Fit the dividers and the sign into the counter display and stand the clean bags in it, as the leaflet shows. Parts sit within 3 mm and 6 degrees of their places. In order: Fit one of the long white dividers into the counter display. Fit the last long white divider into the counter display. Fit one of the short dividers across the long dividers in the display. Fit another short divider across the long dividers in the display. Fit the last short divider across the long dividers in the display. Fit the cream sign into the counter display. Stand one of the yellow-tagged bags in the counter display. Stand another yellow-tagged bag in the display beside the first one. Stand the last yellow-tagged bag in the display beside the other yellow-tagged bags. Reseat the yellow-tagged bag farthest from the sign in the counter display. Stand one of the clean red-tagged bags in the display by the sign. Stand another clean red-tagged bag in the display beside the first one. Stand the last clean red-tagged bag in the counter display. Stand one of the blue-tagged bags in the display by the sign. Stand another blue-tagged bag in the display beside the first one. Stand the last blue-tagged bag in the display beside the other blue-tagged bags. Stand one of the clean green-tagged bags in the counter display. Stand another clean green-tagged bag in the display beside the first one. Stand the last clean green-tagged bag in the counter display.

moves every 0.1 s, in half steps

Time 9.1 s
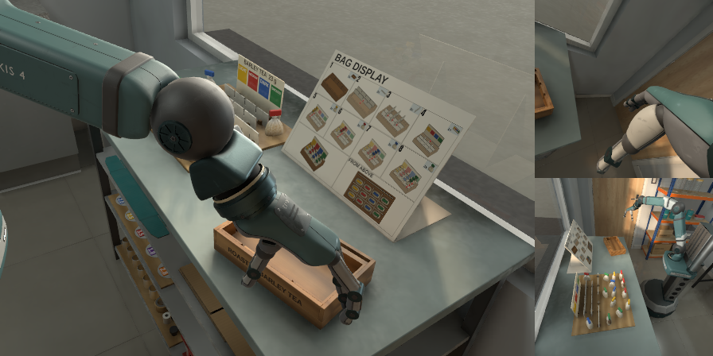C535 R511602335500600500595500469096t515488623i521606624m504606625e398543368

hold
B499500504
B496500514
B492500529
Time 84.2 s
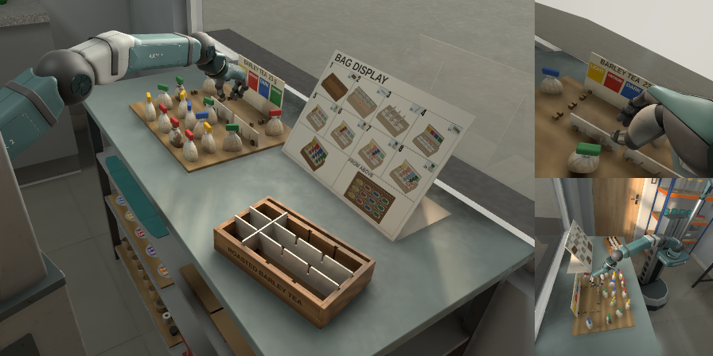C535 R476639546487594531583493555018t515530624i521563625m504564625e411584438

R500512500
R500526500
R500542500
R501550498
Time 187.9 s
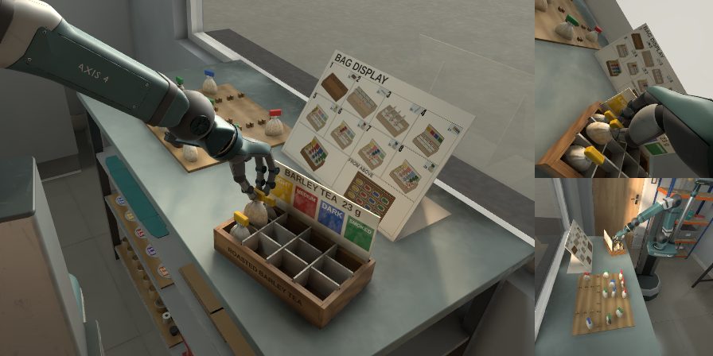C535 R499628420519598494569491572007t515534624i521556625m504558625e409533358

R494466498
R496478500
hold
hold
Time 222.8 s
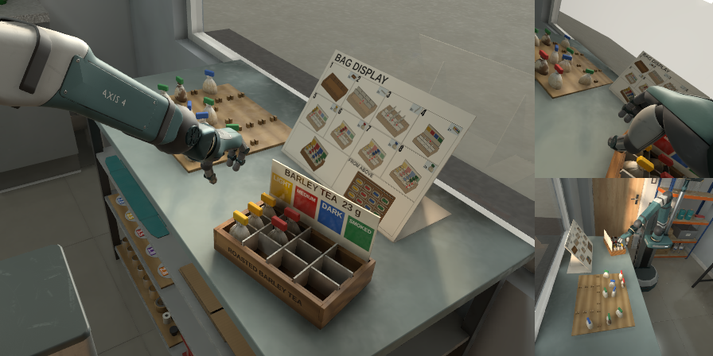C535 R480628437498596528564480574038t515520624i521573625m504574625e429535333

R444504594505488509500
R447504597505490509500
R452504599505490509500
R460506602504492506500
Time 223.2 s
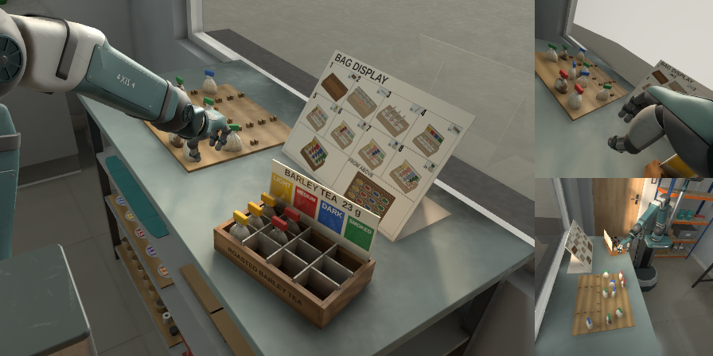C535 R470629457491595530560482578038t515520624i521573625m504574625e432538345

R466504603504492506500
R468504604504494506500
R466504603504494506500
R465504600502494505500
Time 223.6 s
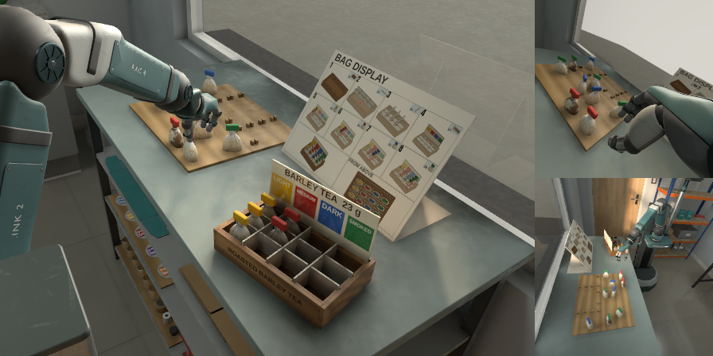C535 R463629479485594530557483581038t515520624i521573625m504574625e434545360

R465502594503494503500
R472502573503496503500
R479502550504496502500
R489502526502498501500
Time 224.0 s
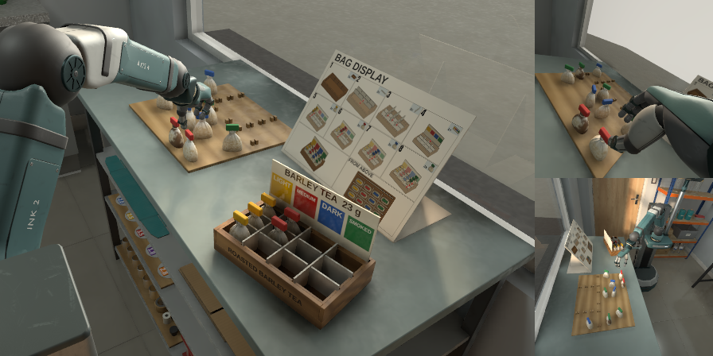C535 R458630492482594530554483582038t515520624i521573625m504574625e434552371

hold
hold
hold
R497512503501498498500
R496526505499496497500
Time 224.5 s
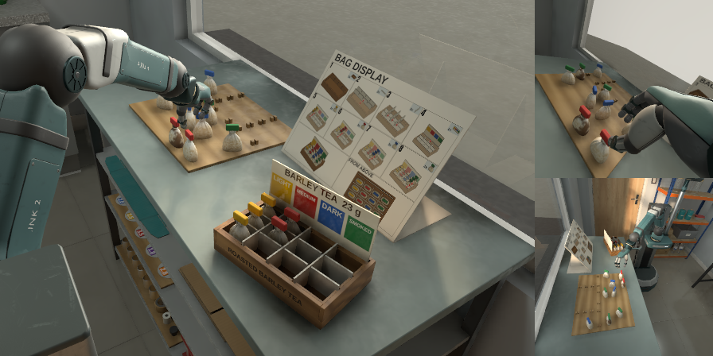C535 R457630493482594531554483582038t515520624i521573625m504574625e434553372

R494542508497496497500
R493550512499494497500
R493544512499496497500
R494530508t500506500i500494500m500494500
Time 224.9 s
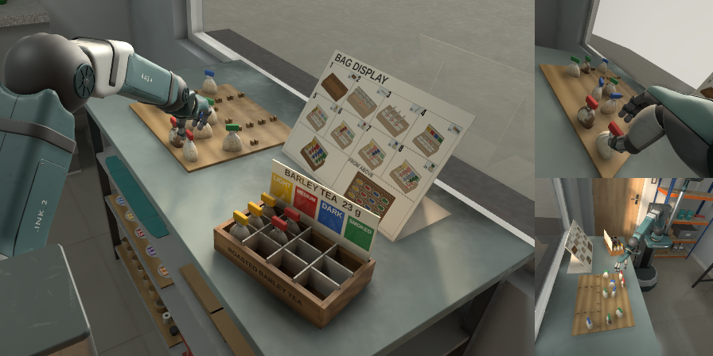C535 R456640495484594529551483585038t515520624i521573625m504574625e435557377

R497514503t500502500i500498500m500499500
Rt500506499i500497499m500498499
Rt500504500i500495500m500494500
Ri500496500m500495500
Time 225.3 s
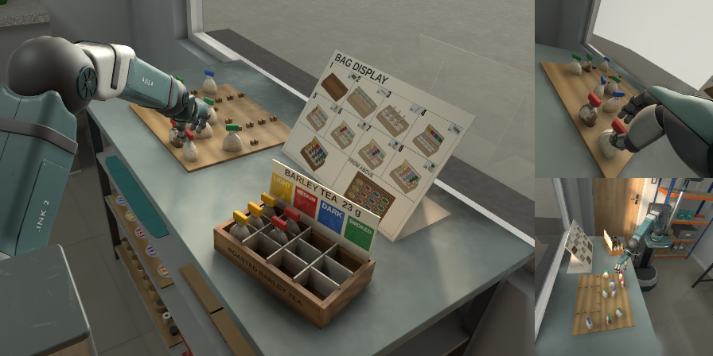C535 R455642495483594529550483585029t515525624i521569625m504570625e435558378

Rt500503500m500495500
Rt500504500i500495500m500495500
hold
Rt500503500
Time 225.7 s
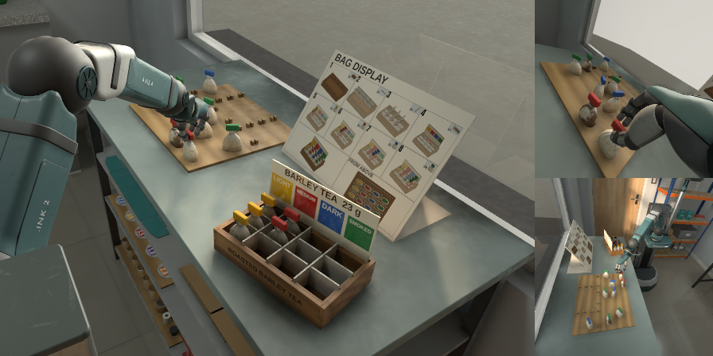C535 R455642495483594529551483585019t515529624i521563625m504563625e435558378

hold
Rt500506499i499496499m500498499
Rm500498499
hold
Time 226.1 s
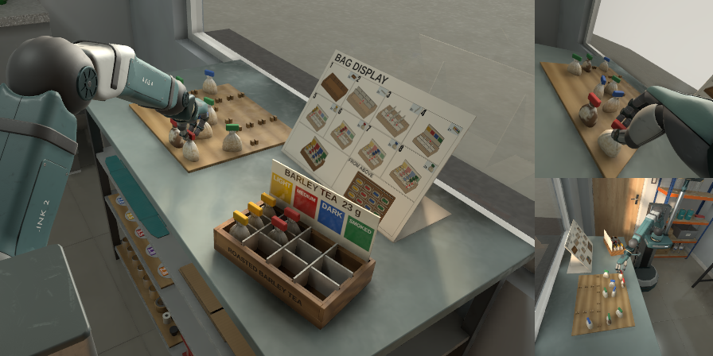C535 R455642495483594529551483585012t515534624i521560625m504561625e435558378

R499500502498494495500t500504499i500497499m500498500
R499500502495488487500
R497500501491480479500t500502500i500498500
R496500500489474474500t501500500i500499500
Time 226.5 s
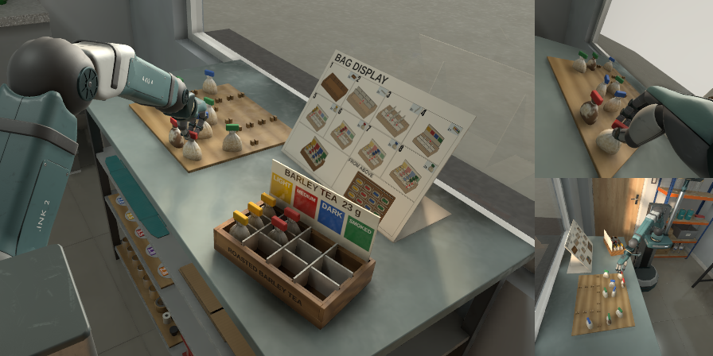C535 R456642495490597524541482589009t515535623i521559625m504559625e435559378

R495500502490470472500
R495502502492472473500t500499500i500499500
R496502500494478478500
R496500500497484486500t500501500m500499500
